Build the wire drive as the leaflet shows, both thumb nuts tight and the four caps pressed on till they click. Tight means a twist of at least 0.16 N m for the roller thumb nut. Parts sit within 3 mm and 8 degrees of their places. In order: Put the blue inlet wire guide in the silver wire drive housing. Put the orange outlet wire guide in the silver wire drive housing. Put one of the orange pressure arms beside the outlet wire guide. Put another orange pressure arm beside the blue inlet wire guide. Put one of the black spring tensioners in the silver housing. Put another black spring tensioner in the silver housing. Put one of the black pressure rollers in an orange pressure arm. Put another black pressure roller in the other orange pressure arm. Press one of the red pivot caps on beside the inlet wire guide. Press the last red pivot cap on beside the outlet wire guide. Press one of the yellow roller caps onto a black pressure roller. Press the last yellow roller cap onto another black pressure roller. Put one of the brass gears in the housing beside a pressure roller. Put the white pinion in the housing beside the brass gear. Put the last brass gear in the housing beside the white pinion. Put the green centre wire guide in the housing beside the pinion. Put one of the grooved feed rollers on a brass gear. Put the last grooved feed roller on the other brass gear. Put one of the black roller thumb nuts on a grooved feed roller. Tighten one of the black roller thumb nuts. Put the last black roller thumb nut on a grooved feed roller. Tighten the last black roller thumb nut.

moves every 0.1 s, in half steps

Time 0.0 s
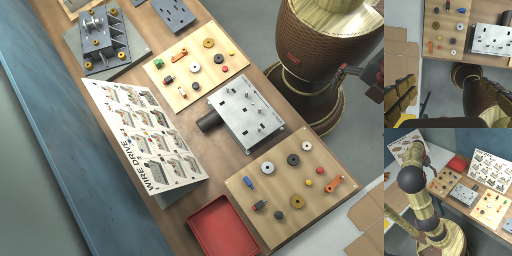C570 R572669312500600500431500572132e586560408

R500496504500500500460
R494502501500496500460
R483510496500490500460
R463526488500476500500
R442542480500462500460
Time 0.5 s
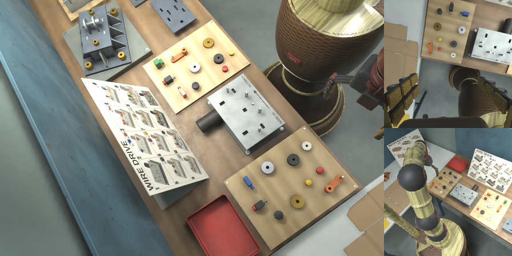C570 R567673310500600501423500564121e584561405

R423556472498454500460
R414562468498448500460
R412562469498444502460
R412564469498444502460
R414564468498444502460
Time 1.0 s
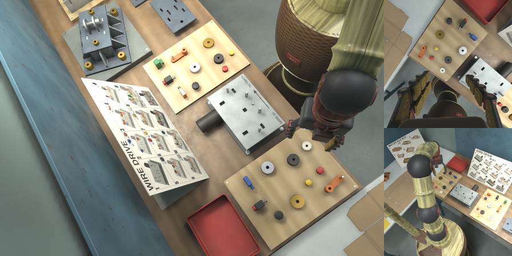C570 R547688302501600501403501526080e575567389

R412564467498444502460
R412564467498444502461
R410564467498444502500
R412566469498444502500
R414568468496446502500
